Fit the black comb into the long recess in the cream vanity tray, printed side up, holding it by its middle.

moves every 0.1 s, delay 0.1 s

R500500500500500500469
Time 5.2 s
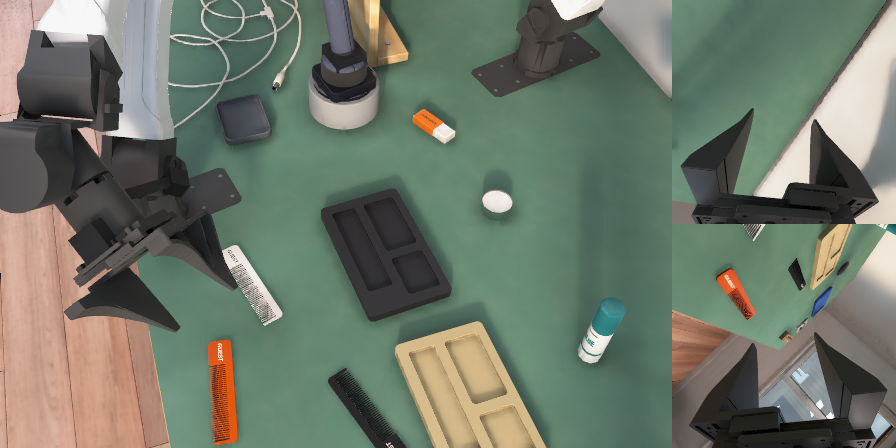C551 R465654350558555440578442522075 L614655402499600500587501548075

R506502498501499502500
R516505495502497505500
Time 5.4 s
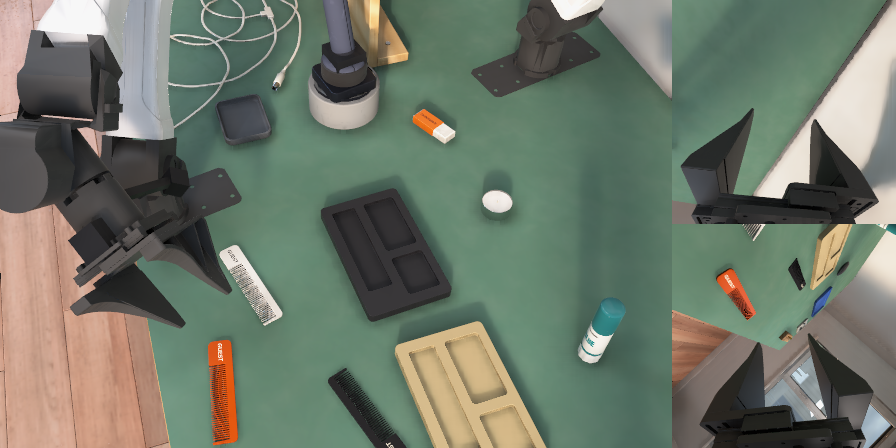C551 R465654350558555440578442522049 L614655402499600500587501548075

R529507491503494510500
R540507488503490517500
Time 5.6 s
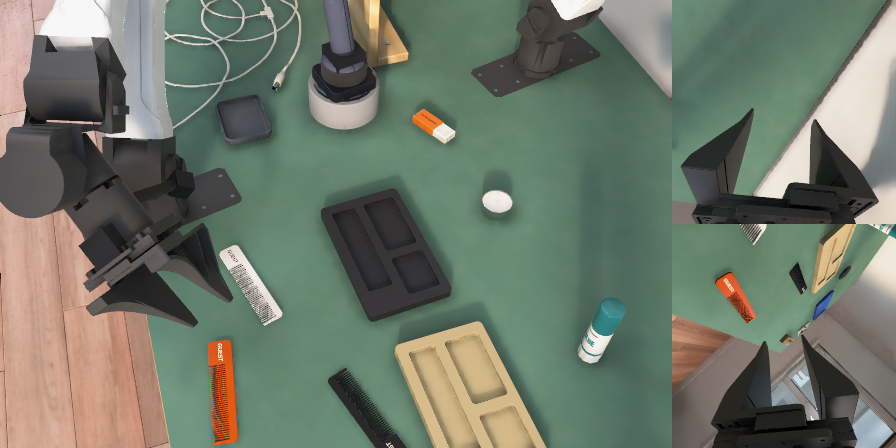C551 R468656350557559443580444522044 L614655402499600500587501548075

R549508484502485524500
R555511481500482530500
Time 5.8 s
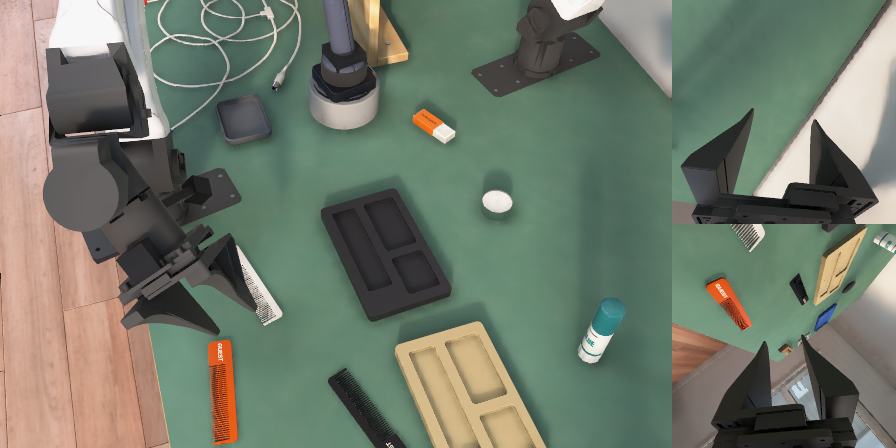C551 R475658348554566448584452526044 L614655402499600500587501548075

R556517480497480531500
R552522482494480530500
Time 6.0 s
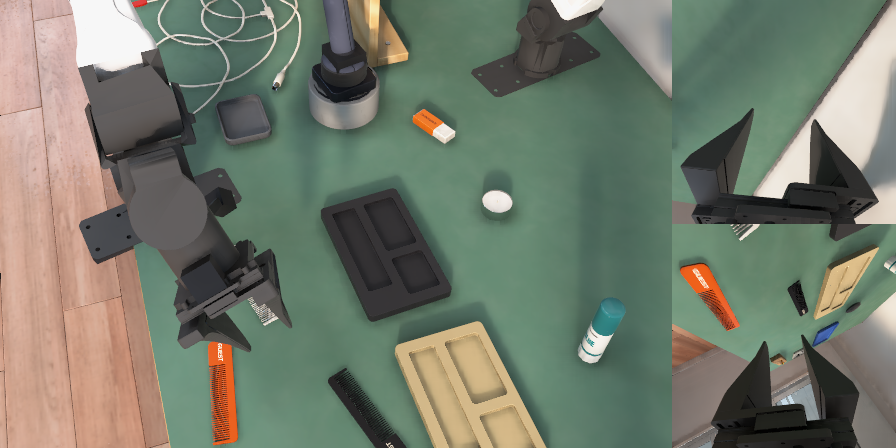C551 R484660344547575453588467535044 L614655402499600500587501548075

R544527486494482526500
R536529487494486520500
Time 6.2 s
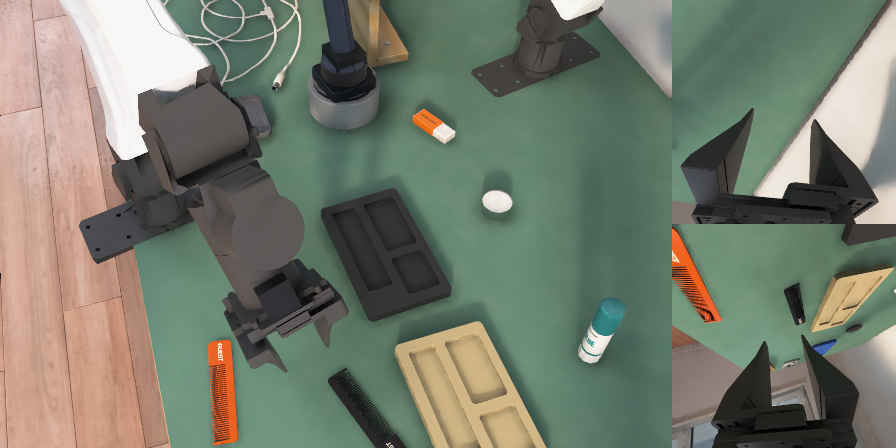C551 R493664341538581455587484546044 L614655402499600500587501549075

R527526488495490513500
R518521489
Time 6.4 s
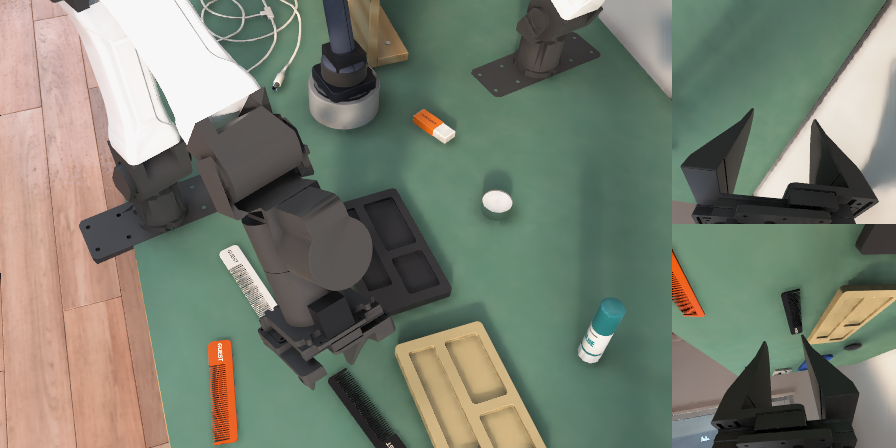C551 R498669339532584456585495553044 L614655402499600500587501548075

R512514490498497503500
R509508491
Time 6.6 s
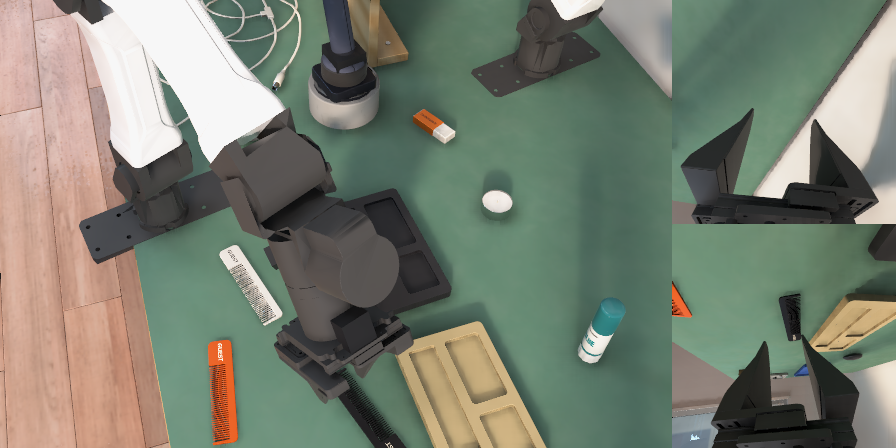C551 R500673337530584456584499555044 L614655402499600500587501548075

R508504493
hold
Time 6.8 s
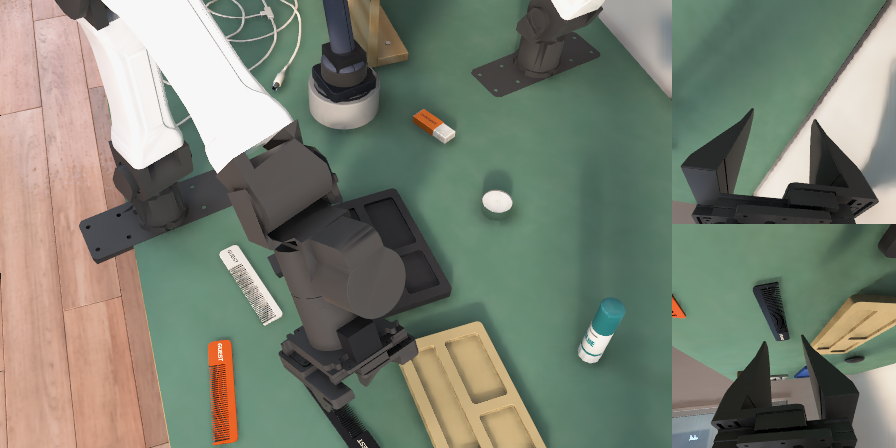C551 R501674336530584456583499555044 L614655402499600500587501548075

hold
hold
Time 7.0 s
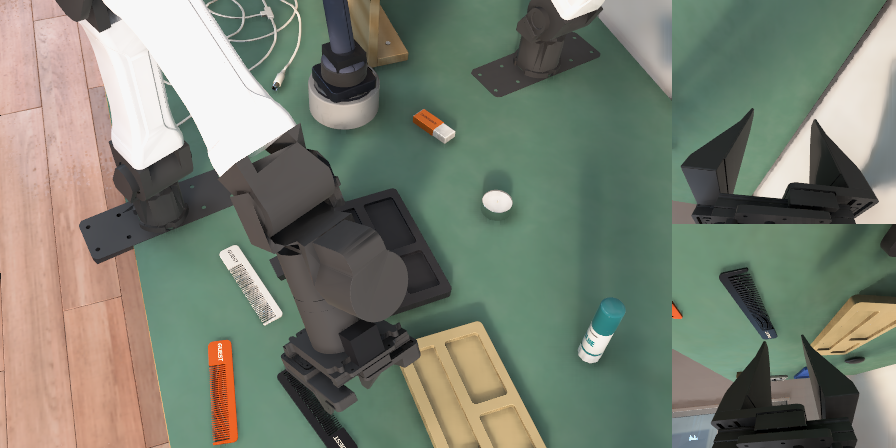C551 R502675336530585456583499555044 L614655402499600500587501548075

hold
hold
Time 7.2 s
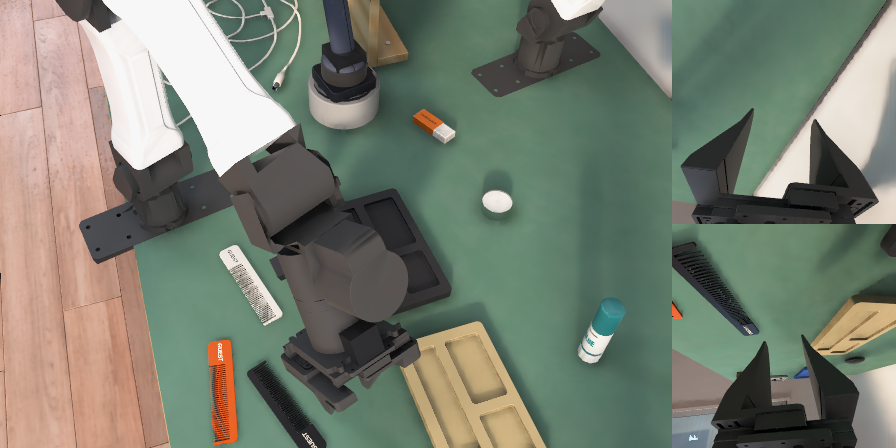C551 R502675336530585456583499555044 L614655402499600500587501548075

R494496500498500500500
R483494504497501501500
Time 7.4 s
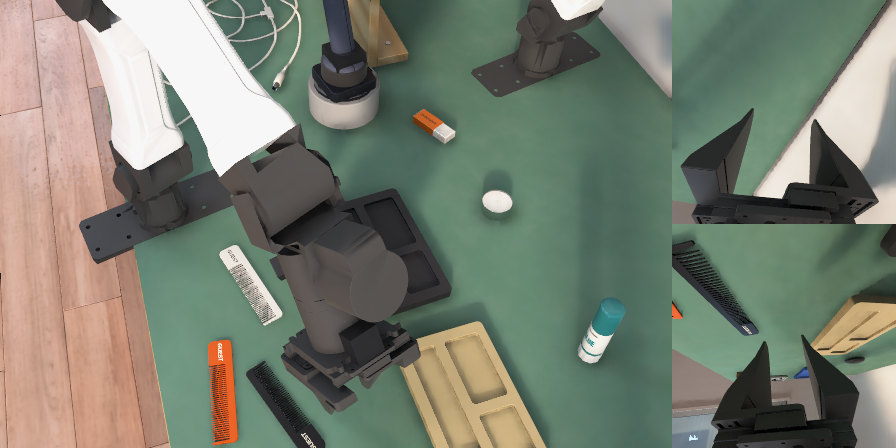C551 R501675336530585456583499555044 L614655402499600500587501548075

R473493508496502502500
R467494509496504503500
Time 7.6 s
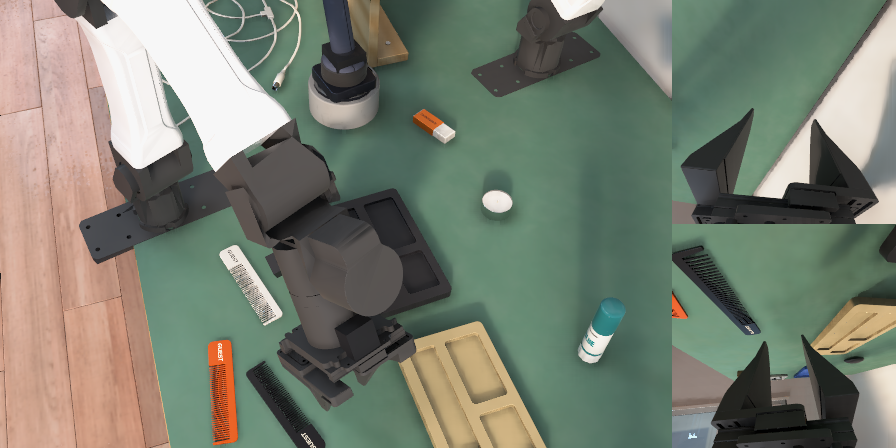C551 R499674337529584454583501555044 L614655402499600500587501549075

R471498505
R479503503498503502500
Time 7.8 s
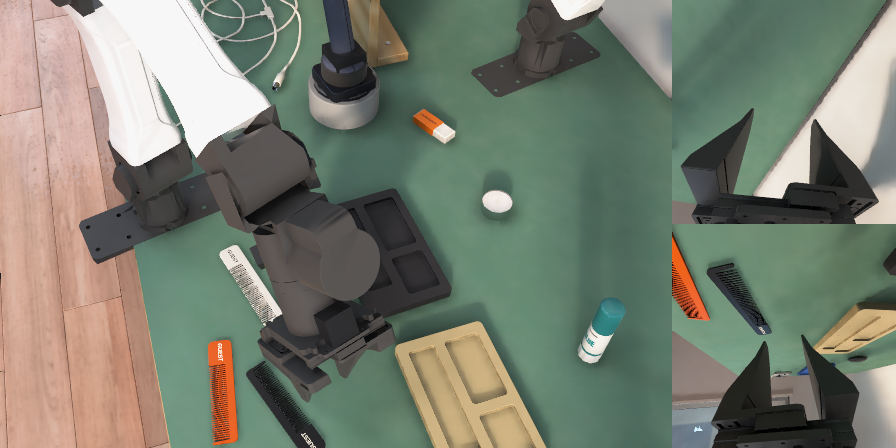C551 R494673338527583452585503553044 L614655402499600500587501548075

R486507501
R492507500
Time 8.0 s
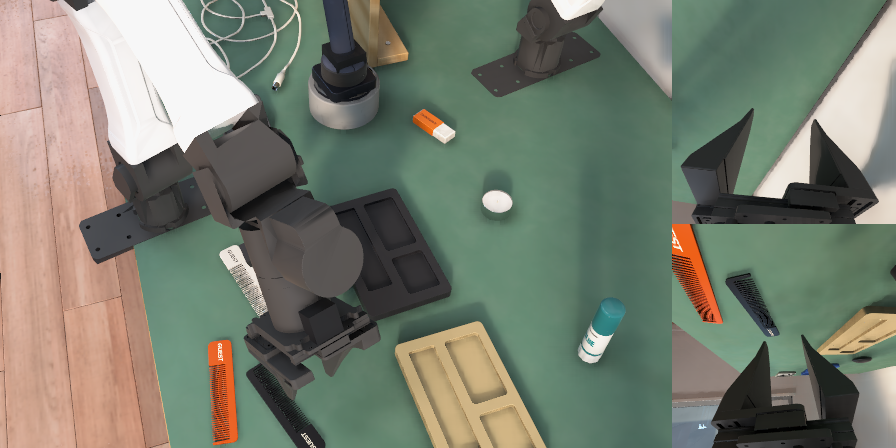C551 R491673339526583451585504552044 L614655402499600500587501548075

hold
hold
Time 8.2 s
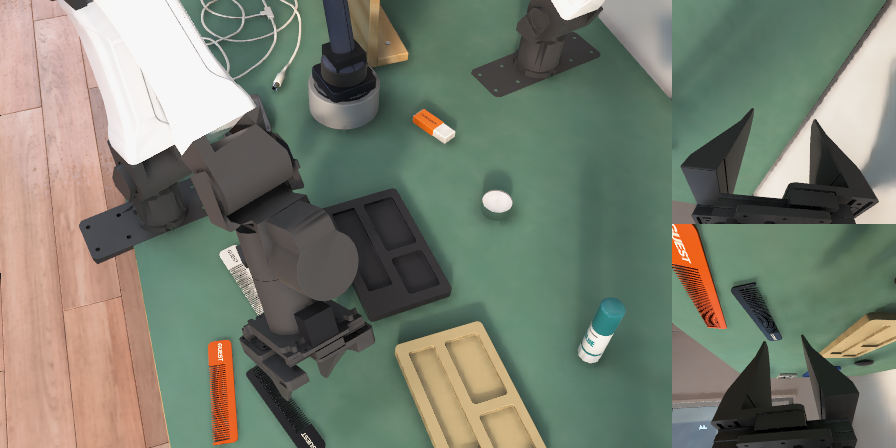C551 R490675339525584451585504552044 L614655402499600500587501548075

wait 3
R498491498499500500500
R496483499499500498500
R490478503500499497500
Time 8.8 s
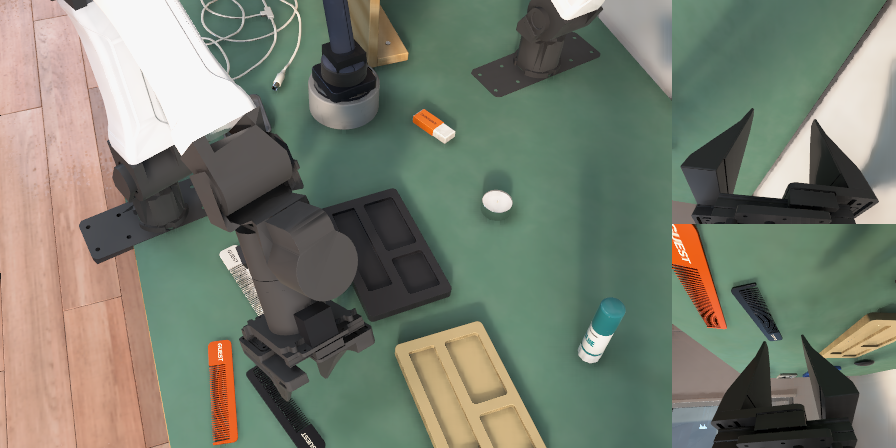C551 R490675339525583451585504552044 L614655402499600500587501549075

R485477505499499495500
R483487505499499494500
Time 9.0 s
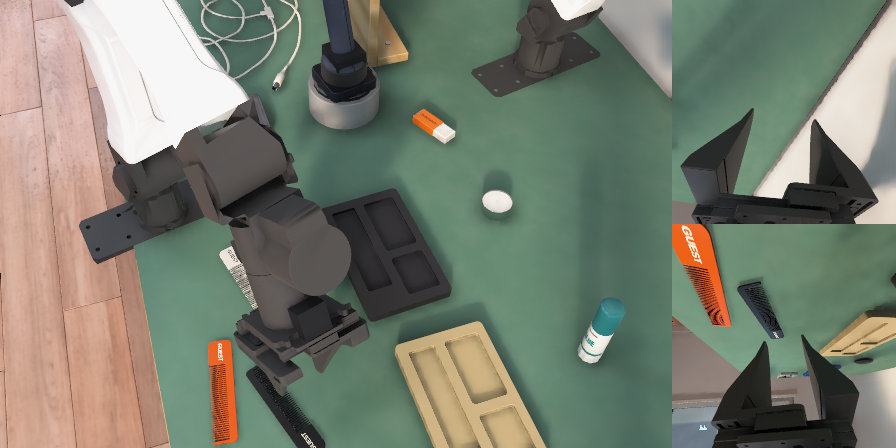C551 R488672340526584452585503552044 L614655402499600500587501548075

R484500506499499495500
R486512506
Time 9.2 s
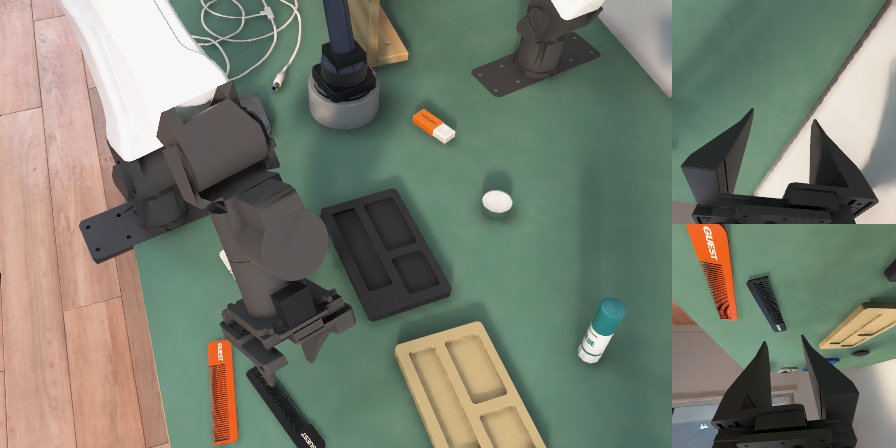C551 R486668340530582451585501552044 L614655402499600500587501548075

R490514504501499499500
R495509500
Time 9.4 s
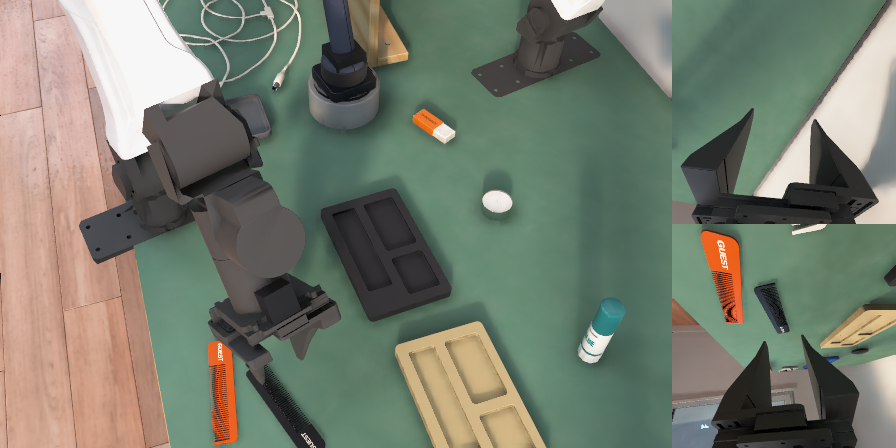C551 R483670342531582452585499553044 L614655402499600500587501548075

R498505498
R500503498
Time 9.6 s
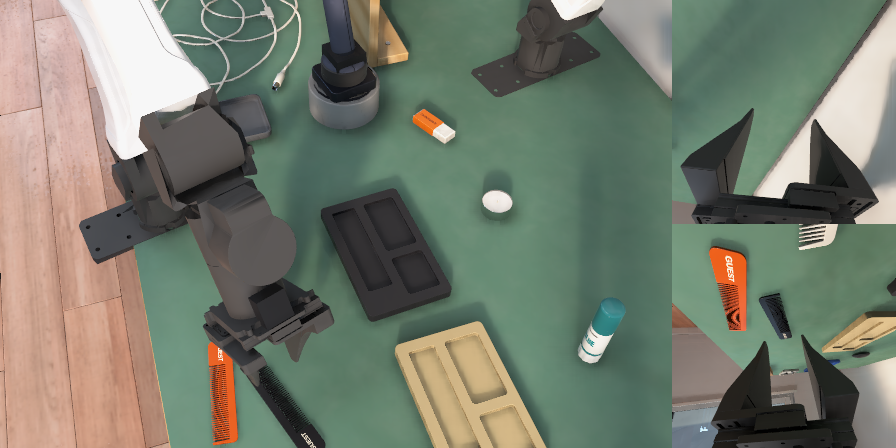C551 R482672342531582452585498553044 L614655402499600500587501548075

hold
hold
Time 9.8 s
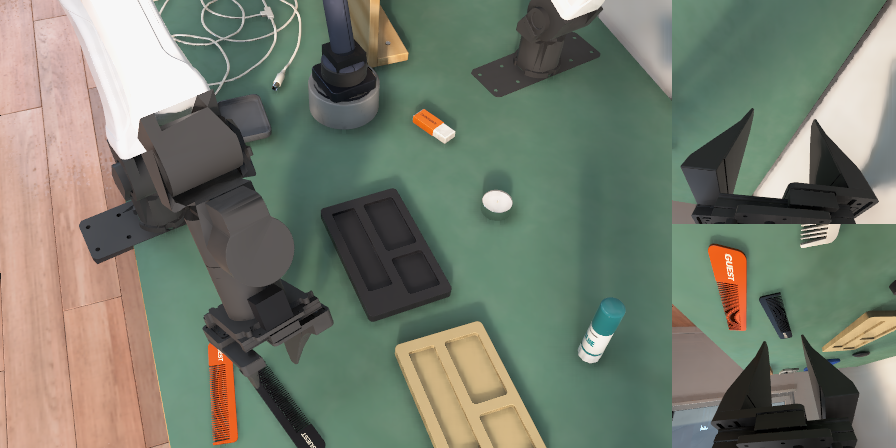C551 R482672341532581452585498553044 L614655402499600500587501548075

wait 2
R500509497
R501514493
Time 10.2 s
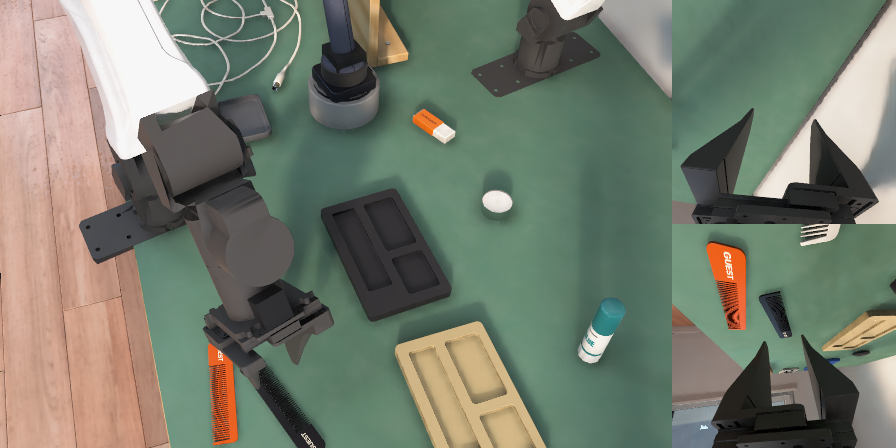C551 R483672341532581451585498553044 L614655402499600500587501548075

R502517491
R503518491
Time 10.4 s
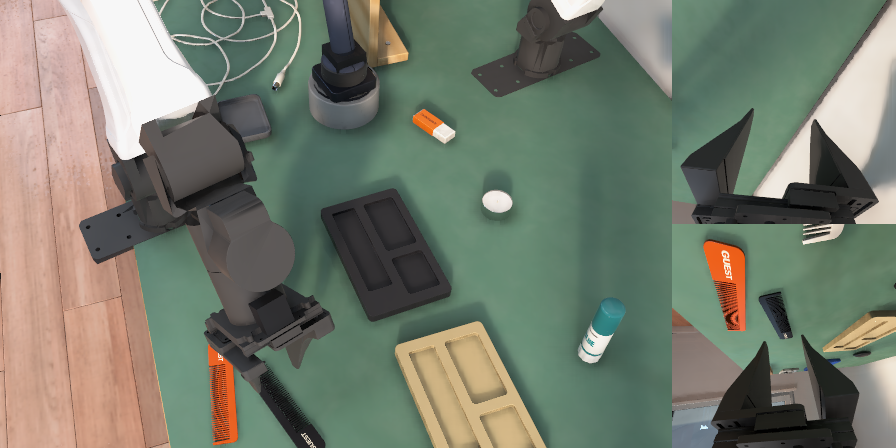C551 R483674340532581451585498553044 L614655402499600500587501548075

R503518491
R503519491
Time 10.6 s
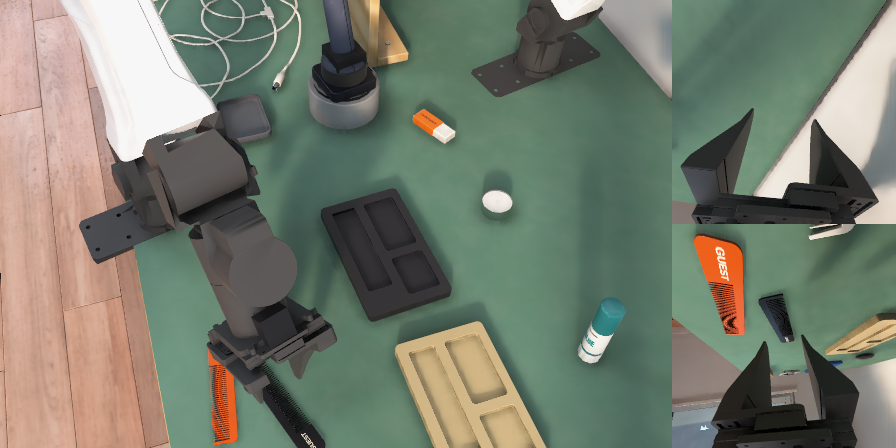C551 R483676338532581451585498553044 L614655402499600500587501548075

R502518493
R501516495501499501500
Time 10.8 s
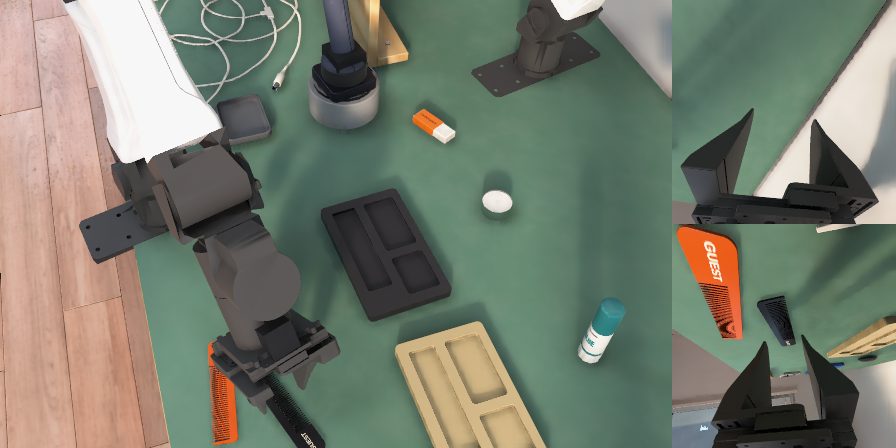C551 R484679337532581451585498553044 L614655402499600500587501548075

R500513497
R499510499
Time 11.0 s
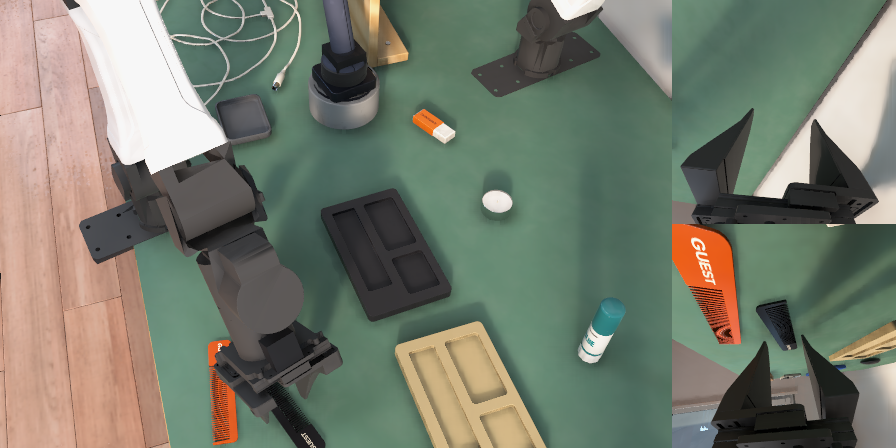C551 R485681336532581451585499553044 L614655402499600500587501548075

R499508500
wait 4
R499508500501500500494
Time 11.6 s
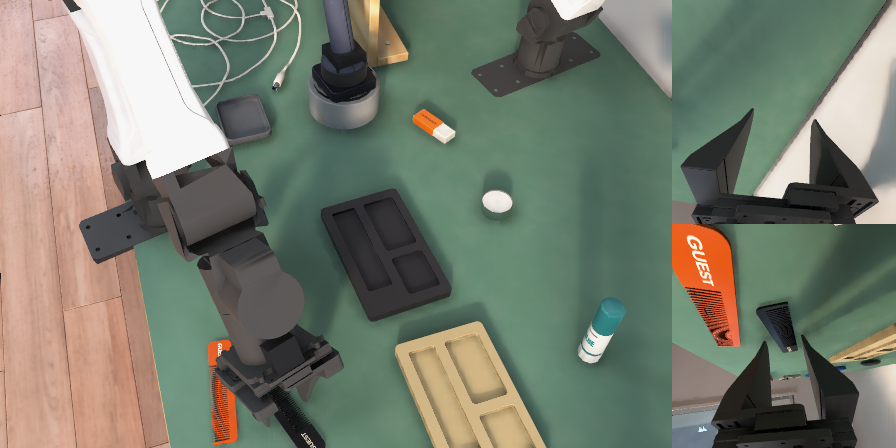C551 R485682335532581452584499554044 L614655402499600500587501548075

hold
R499508500501500501494
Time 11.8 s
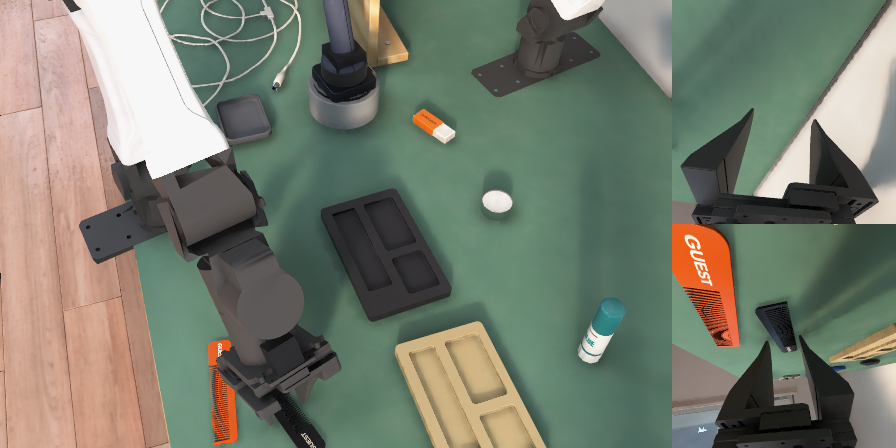C551 R485682335533581452584498554038 L614655402499600500587501548075

hold
R498508500500500501494
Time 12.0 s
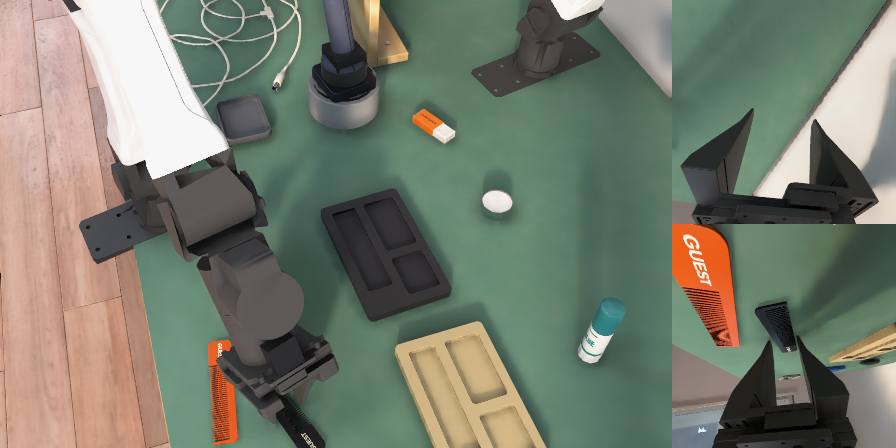C551 R485682335533581452584498554032 L614655402499600500587501548075

hold
R498508501501500501494
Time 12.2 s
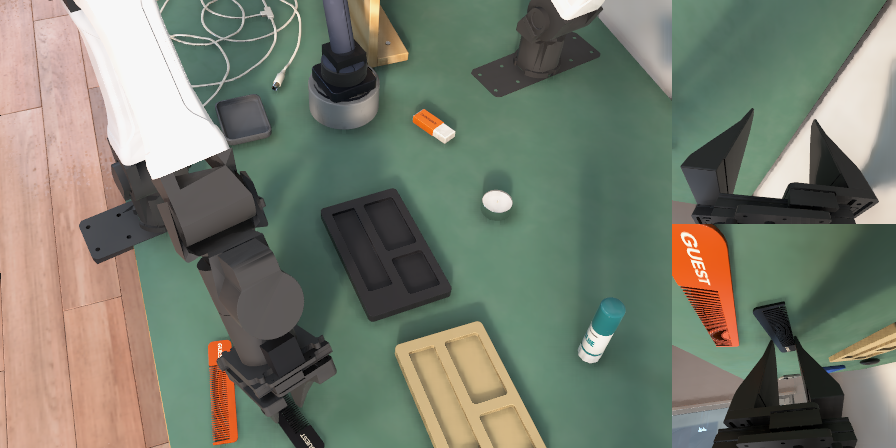C551 R485682335533581451584498554026 L614655402499600500587501548075

hold
hold
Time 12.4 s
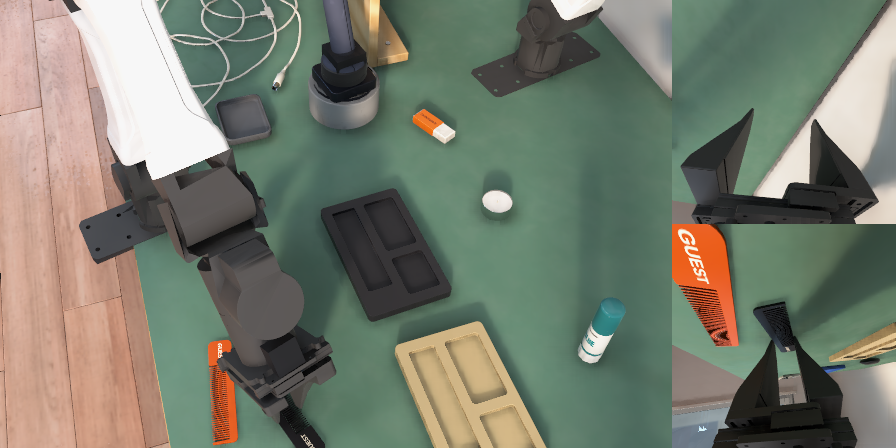C551 R485681335533581451584498554025 L614655402499600500587501548075

hold
R498504502501500502494
R499498502
R502488501501501502500
R509475501501502501500
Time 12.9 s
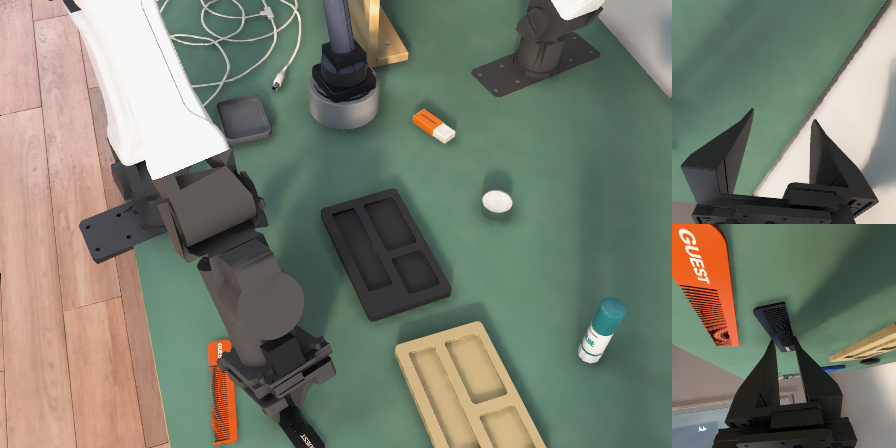C551 R485681335533581452584498554025 L614655402499600500587501548075

R525466499500504500500
R542461497498507500500
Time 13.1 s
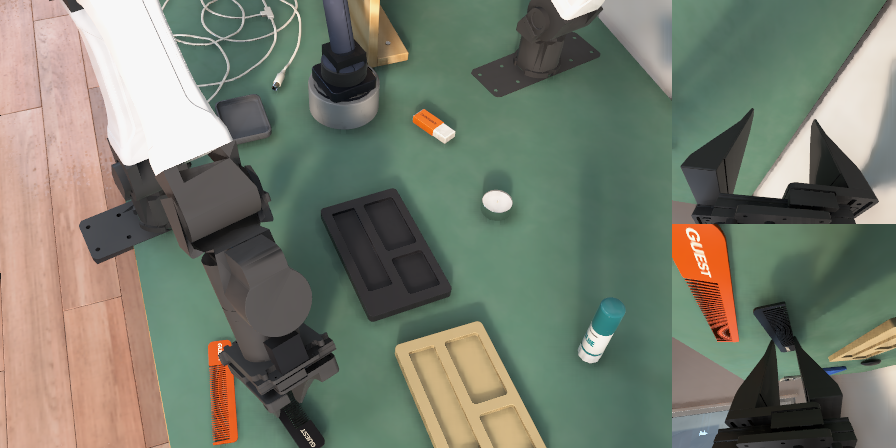C551 R486678336530583453585498553025 L614655402499600500587501548075

R555466496498510500500
R563479497499512500500
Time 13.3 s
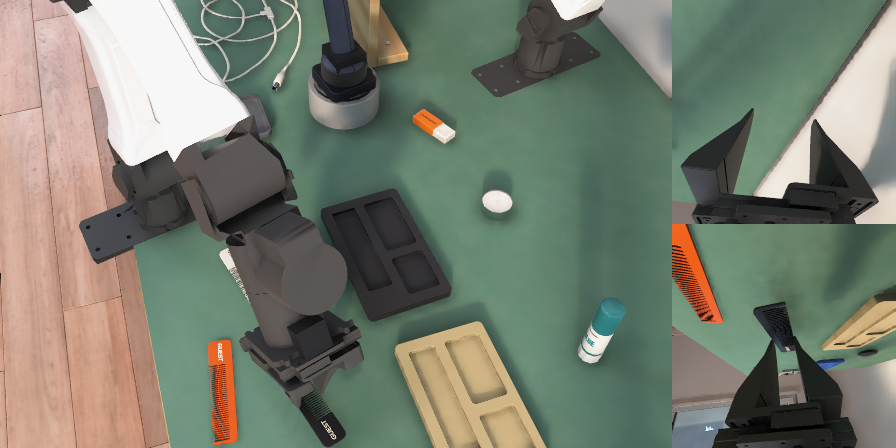C551 R494671335529582450587499549025 L614655402499600500587501548075

R563493499500513501500
R559502500500512502500
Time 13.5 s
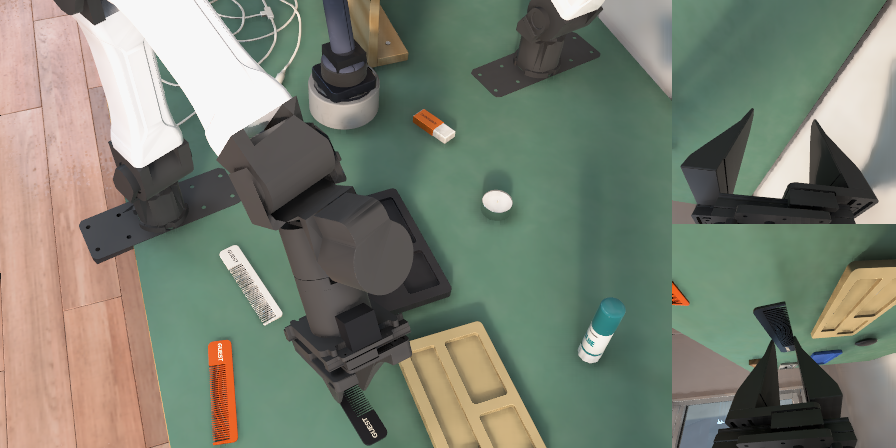C551 R505668334526581448591499542025 L614655402499600500587501548075

R552507500500509502500
R544510499500506501500
